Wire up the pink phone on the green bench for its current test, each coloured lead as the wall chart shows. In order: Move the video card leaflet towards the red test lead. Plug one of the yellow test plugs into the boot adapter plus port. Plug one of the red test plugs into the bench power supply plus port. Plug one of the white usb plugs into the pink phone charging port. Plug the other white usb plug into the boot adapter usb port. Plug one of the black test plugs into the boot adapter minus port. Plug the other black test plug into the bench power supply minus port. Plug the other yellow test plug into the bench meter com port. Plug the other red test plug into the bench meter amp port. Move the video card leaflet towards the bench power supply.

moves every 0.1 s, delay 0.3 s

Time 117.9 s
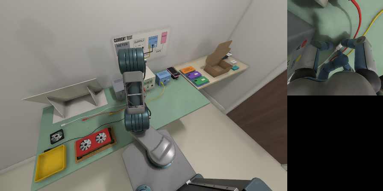C551 R487679382500600501524501403025t500478657i537500657m500522657r523500598e491556340 E472551

hold
Rt500510499m500493500
Rt500505499m500491498
Rm500490497
Rt500502500
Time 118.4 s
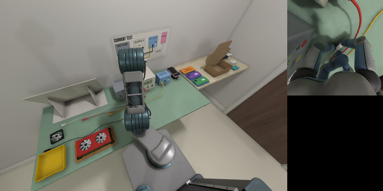C551 R487679382500600501524501403011t500487659i537500657m500517658r523500598e491556340 E472551

Rt500503499m500490496
Rt500505498m500489496
Rt500506497m500489495
Rt500507496m500487493
Rt500508495m500485491
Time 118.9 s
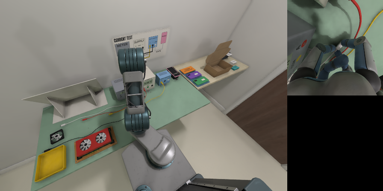C551 R487679382500600501524501403002t500489658i537500657m500510657r523500598e491556340 E472551

hold
R500500500
R500496500
R500491500
R500488500t500503499m500494496
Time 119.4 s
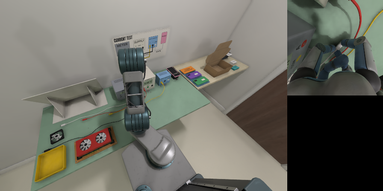C551 R487679382500600501524501403001t500489658i537500657m500509657r523500598e491556340 E472551

R500487500t500504499m500491494
R500487500t500506499m500489493
R500488500t500508497m500486491
R500493500t500510495
Rt500511494m500486492
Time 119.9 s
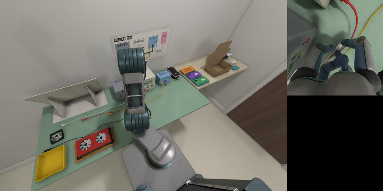C551 R487674382500600501524501403001t500488659i538500657m500509656r523500598e492554336 E472551

hold
hold
Rt500502498i491500500m500496498
Rt500503497m500493497
Rt500505496i492500500m500490496
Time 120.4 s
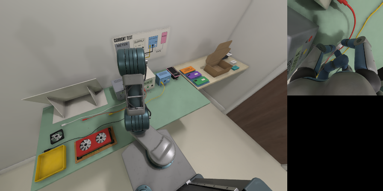C551 R487672382500600500525500403000t500489659i538500657m500508656r523500598e492553334 E472551

Rt500507495i492500500m500489495
Rt500510494i490500499m500487493
Rt500513494i490500498m500486491
Rt500515494
hold
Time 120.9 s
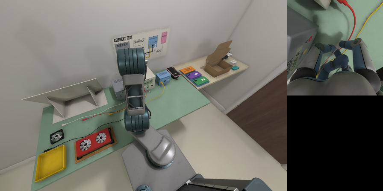C551 R487672382500600500525500403001t500488657i528500658m500508656r523500598e492553334 E472551

hold
hold
Rt500500499i503500500m500494497
Ri505500500m500491494
Rt500501498i506500500m500489493
Rt500505497i506500500m500487492
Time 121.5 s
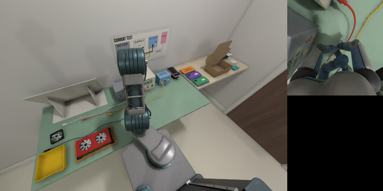C551 R487672382500600500525500403000t500490658i522500657m500509657r523500598e492553334 E472551

Rt500508496i502500500m500486491
Rt500511495i498500500
hold
hold
hold
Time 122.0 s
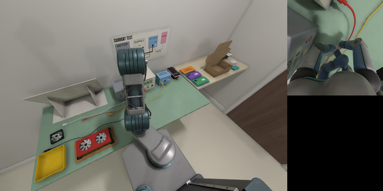C551 R487672382500600500525500403001t500487658i529500657m500507655r523500598e492553334 E472551

hold
R508494497500496498500t500504499i495500500m500497499
R517487494501492497500t500506498i493500500m500495499
R526481492502488496500t500509497i492500499m500493498
R532479491502486495500t500511496m500490496
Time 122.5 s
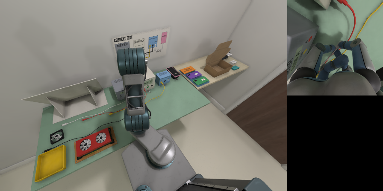C551 R487672382500600500525500403000t500488658i527500657m500507655r523500598e492553334 E472551

R536480493502484495500t500512495i497500499m500487493
R539483497502482495500t500512493i501500499m500486492e507496479
R540488502503482495500
R540493506504482495500
R541496509504482495500t500500499i504500501m500495496e507499499
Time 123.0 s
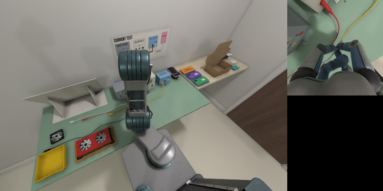C551 R501662379507600505546501411000t500490659i521500657m500509658r523500598e496549322 E472551

R541497511504482495500t500500498i506500501e504500503
R540497511505482495500i508500502m500493495e505501505
R541498512505482495500t500504497i502500501m500491494e510500507
R542499513505482496500t500507497i498500500m500489493
R542499514506482497500t500510496m500487492
